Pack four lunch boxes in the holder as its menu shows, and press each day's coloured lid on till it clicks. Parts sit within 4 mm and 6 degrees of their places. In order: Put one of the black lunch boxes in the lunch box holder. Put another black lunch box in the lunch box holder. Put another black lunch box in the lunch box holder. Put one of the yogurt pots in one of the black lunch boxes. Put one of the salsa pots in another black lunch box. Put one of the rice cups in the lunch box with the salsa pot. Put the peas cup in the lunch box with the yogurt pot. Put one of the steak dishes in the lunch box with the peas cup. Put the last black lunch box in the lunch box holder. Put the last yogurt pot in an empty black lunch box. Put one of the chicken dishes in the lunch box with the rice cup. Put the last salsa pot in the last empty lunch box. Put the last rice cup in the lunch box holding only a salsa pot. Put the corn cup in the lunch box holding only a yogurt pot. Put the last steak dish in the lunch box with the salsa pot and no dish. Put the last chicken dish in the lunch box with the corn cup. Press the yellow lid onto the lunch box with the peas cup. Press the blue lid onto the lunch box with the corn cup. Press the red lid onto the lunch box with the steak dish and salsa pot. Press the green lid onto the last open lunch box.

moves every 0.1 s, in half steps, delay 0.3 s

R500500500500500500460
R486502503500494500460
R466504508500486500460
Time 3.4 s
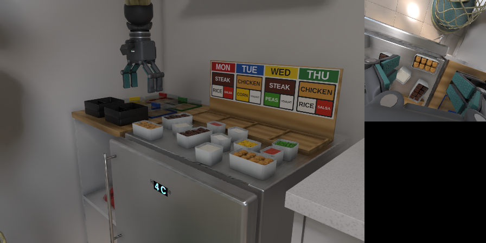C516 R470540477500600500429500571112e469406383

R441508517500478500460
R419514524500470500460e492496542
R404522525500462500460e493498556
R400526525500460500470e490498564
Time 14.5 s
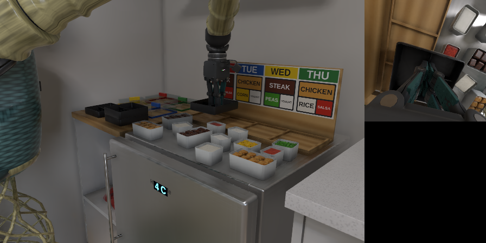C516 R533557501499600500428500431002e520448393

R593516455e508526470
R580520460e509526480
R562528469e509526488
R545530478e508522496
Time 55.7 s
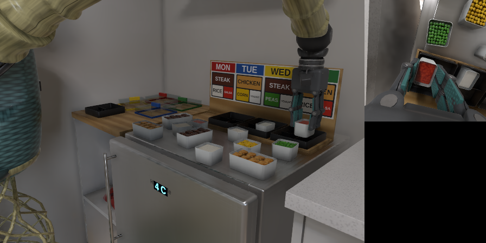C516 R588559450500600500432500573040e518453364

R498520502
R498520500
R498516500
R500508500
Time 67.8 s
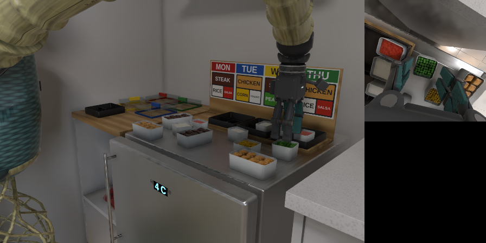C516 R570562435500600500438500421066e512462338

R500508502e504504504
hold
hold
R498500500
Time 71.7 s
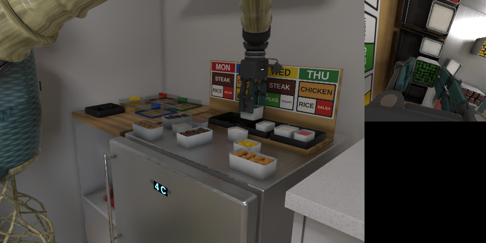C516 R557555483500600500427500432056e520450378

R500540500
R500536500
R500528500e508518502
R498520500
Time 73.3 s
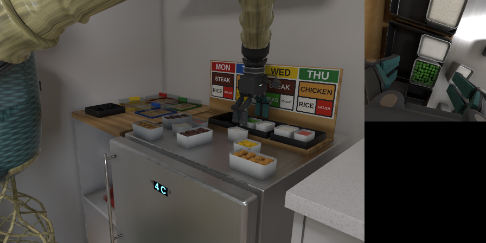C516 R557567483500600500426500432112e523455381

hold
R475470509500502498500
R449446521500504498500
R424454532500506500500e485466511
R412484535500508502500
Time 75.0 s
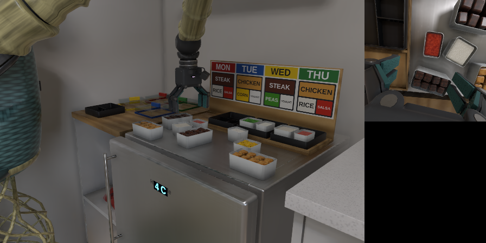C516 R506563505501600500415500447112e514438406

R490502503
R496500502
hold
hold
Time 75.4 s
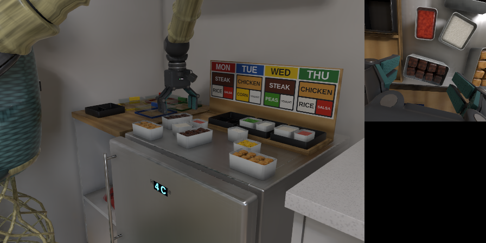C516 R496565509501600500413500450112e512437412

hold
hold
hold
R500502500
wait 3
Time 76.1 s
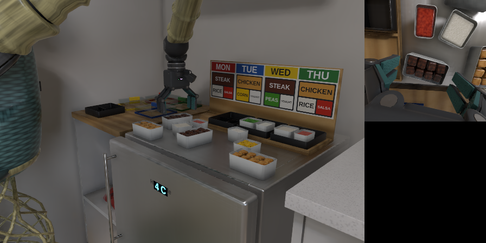C516 R496565509500600500413500450112e512437413

R500506500
R500516500
R500526500
R500532500
R500528500e510518509
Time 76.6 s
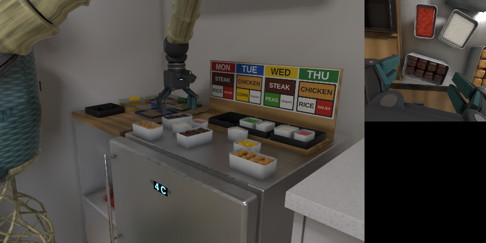C516 R496566509500600500413500450112e513437413

R500518500
R500508500
hold
hold
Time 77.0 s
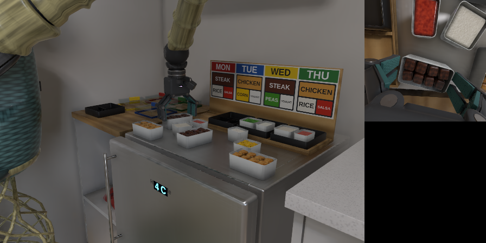C516 R496572509500600500413500450112e514440416

hold
R500500500500500500489
hold
hold
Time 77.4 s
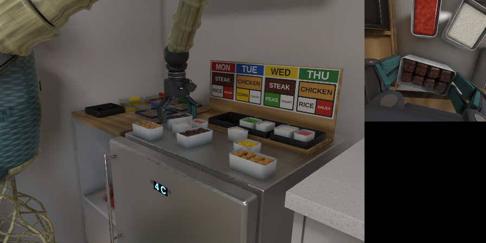C516 R496573509500600500413500450112e514441416

hold
hold
hold
R500490500
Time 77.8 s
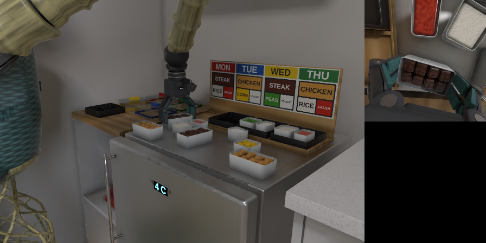C516 R496573509500600500413500450103e514441416

R500480500
R500468500
R502456498500502500500
R518438497500510500500e492478464
R534430492500518500500
R553442487500526502500
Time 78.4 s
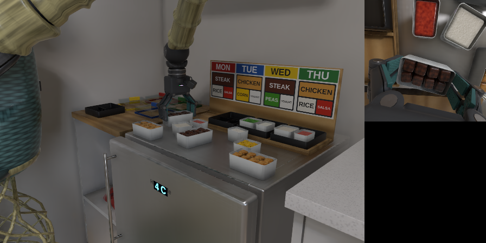C516 R496569509500600500413500450103e513439414

R563464483500532502500
R569482484500536500500
R569490484500536498500e503502478
R569494484500534498500
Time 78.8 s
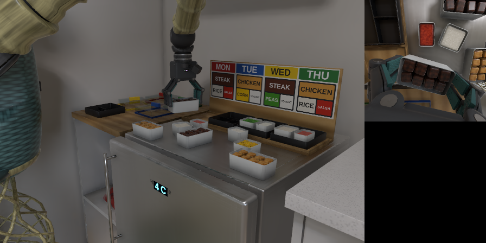C516 R503557507500600500408500461103e512434406

R571494484500534500500
R571496482500536500500
R569494484500536500500
R569494484498536500500e505506488
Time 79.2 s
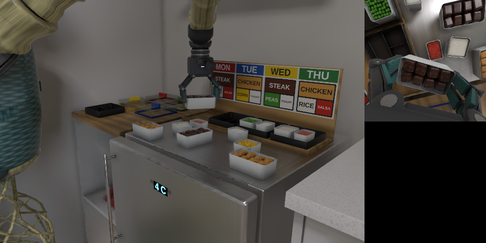C516 R518554503500600500401500487103e512434400

R569496484498534498500e507508490
R571500482500536498500
R569502482500536500500
R569502484500534500500
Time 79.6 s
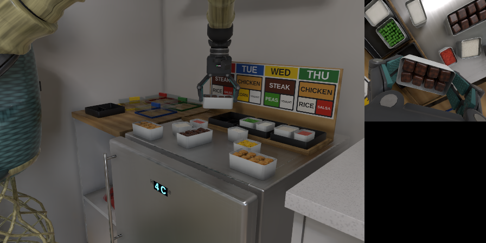C516 R533553500499600500401499513103e513435397

R569502484500534498500
R569504484500536498500
R569504484500534498500e508516502
R565504484500532498500e510518503
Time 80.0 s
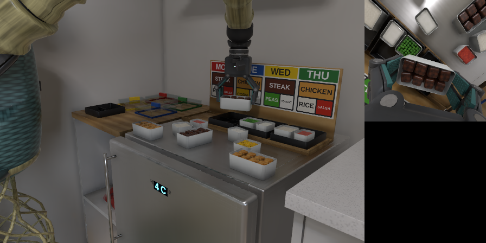C516 R549554495499600500408499539103e514437396

R559506485500530500500
R549504489500526500500
R536506492500520498500
R522508495500512498500
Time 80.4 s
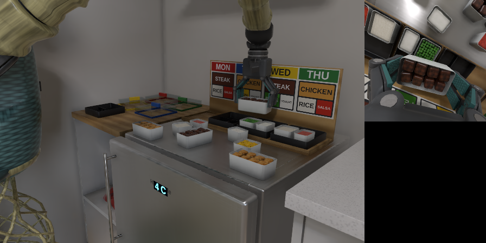C516 R563555492500600500421500561103e516440396

R512510497500506498500
R504508498
R502504500
hold
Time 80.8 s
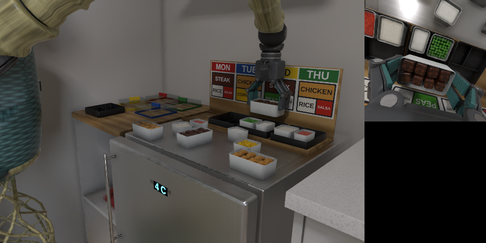C516 R572556490500600500431500572103e517442398

hold
hold
hold
hold
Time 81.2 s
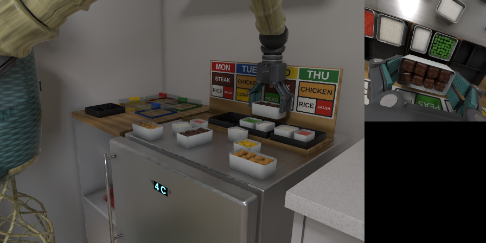C516 R573558489500600500432500573103e517443398

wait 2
R496502500
R496508500
R496524502
R498536502
R500540500e512524507
R500538500
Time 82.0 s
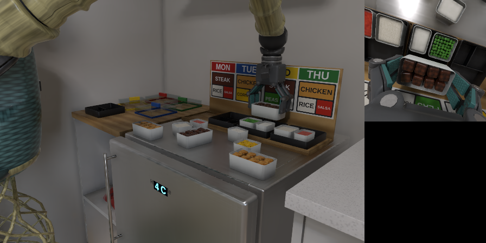C516 R573560489500600500432500573103e518443399

R498530500
R498518500
hold
R498500500
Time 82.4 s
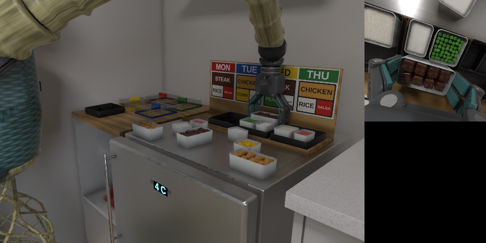C516 R572568489500600500432500573103e520447400

hold
hold
R500500500500500500509
hold
hold
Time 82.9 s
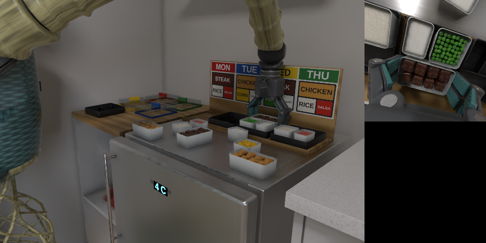C516 R572570489500600500432500573103e520448401

hold
hold
hold
R498482502
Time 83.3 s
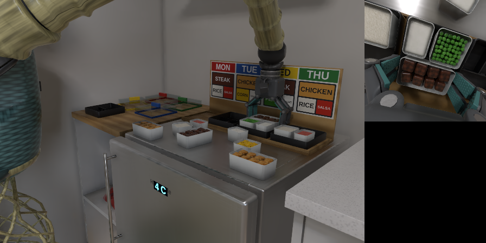C516 R572570489500600500432500573112e520448401

R494462504
R471448512500492500500
R445450523500484500500e484468493
R422470536498476500500e486474503
R407492543498472500500
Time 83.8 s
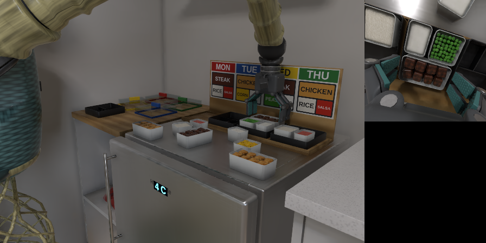C516 R572565490500600500431500573112e519446400

R397504544500470502500
R397502546500470502500
R397500544500470500500e488484529
R397500546500470500500e488488529
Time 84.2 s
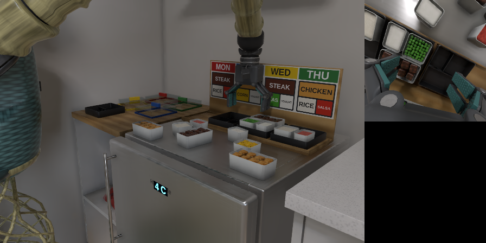C516 R554560498501600500419501559112e516440402

R399502545500470502500e488488533
R397500544500470502500e486488539
R397498546500470502500e486488541
R397500546500470502500e483490545
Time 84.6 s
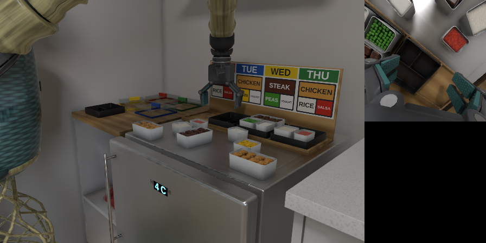C516 R532560508501600500408501539112e513436408

R397500546500470500500e483490547
R399500545500470500500
R397500544502470502500
R397500544502470502500e479496553
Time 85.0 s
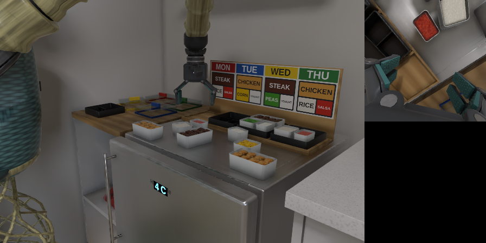C516 R510560517500600499402500518112e509433418

R400500543500470500500e479500555
R399502545500470500500
R399502545500470502500
R399500545500470502500e473504563
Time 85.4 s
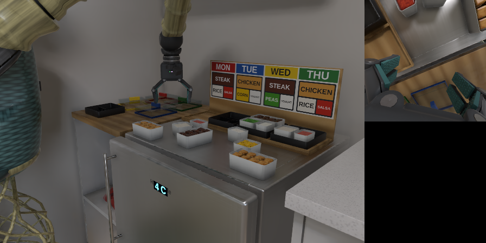C516 R488560527500600500400500495112e504431430

R397502544500470500500e472508565
R399504545500470500500
R399504545500470502500
R399502545502470502500e464512564
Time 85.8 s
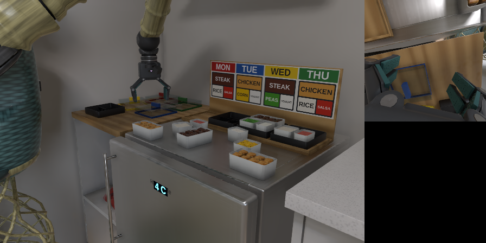C516 R467561537500600500404500472112e498431444

R399504545502470500500e464516564
R400504543500470500500
R406506541500472502500
R412506539500474502500e463518556
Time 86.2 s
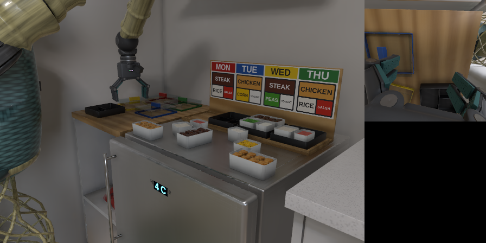C516 R445561547500600500413500451112e491432458

R428506530502480500500e469518546
R447504523502484500500
R465502516500490502500
R477502511500494502500
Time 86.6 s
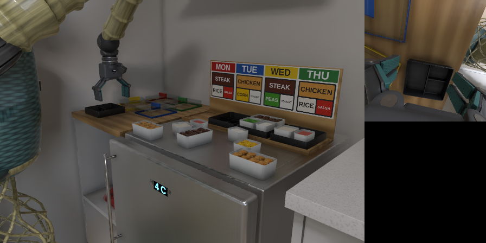C516 R425563556500600499424500435112e482436472

R490502505
R496500502502498500500
R498500500
hold
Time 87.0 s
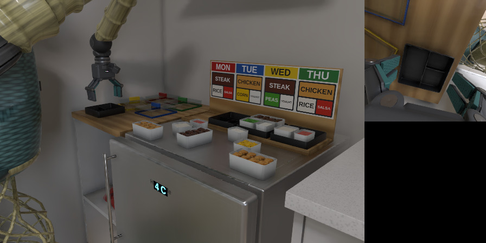C516 R418563559500600500429500429112e478438478

hold
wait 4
R500502498
hold
R500500500
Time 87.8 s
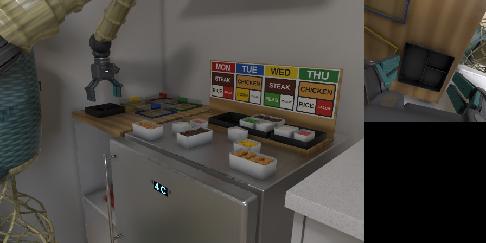C516 R418563559500600500430500429112e478438478

hold
R500500500500500500460
R500502500500500500460
R500508498500502500460
R500520498500502500460
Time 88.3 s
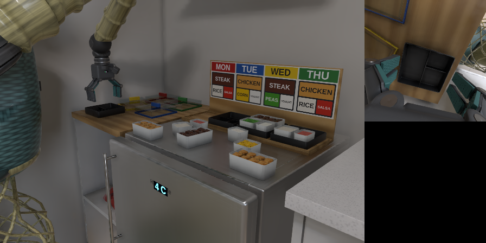C516 R418564559500600500430500429112e478438478

R500532500500500500461
R500538502
R500538500e499522516
R500528500e501520512
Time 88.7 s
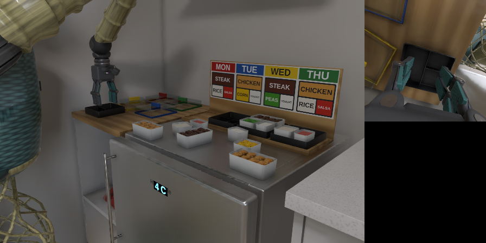C516 R418566559500600500429500430055e477439479

R500518500
hold
hold
hold
